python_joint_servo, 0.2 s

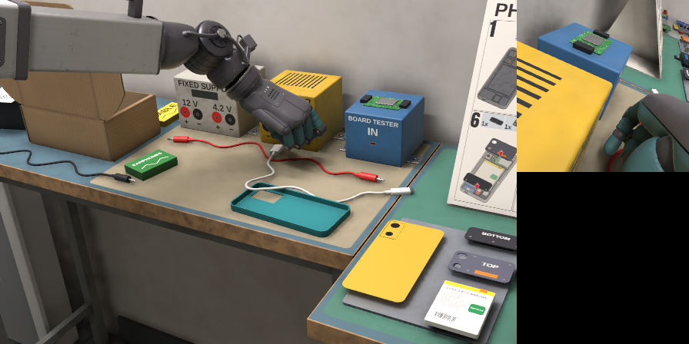R joints 23 73 175 -39 -48 95, 709 -354 24, 34 -1 -94, -2 -100 0, 6, tips 18 30 104, 18 66 105, 6 35 83, -8 31 78, -18 32 69. Torso joints 715. Base. Camera -192 -838 505, 75 48 -46, 50 -86 -8
arm.servo_j([0.394, 1.279, 0.175, -0.673, -0.837, 1.658])
arm.gripper.move(0.006)
arm.move_thumb(0.018, 0.030, 0.104)
arm.move_index(0.018, 0.066, 0.105)
arm.move_middle(0.006, 0.035, 0.083)
arm.move_ring(-0.008, 0.031, 0.078)
arm.move_little(-0.018, 0.032, 0.069)
torso.move(0.715)
base.move(0.000, 0.000, 0.000)

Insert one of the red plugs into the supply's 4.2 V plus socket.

arm.move_thumb(0.017, 0.029, 0.104)
arm.move_middle(0.007, 0.036, 0.086)
arm.move_ring(-0.009, 0.031, 0.077)
arm.move_little(-0.018, 0.032, 0.071)
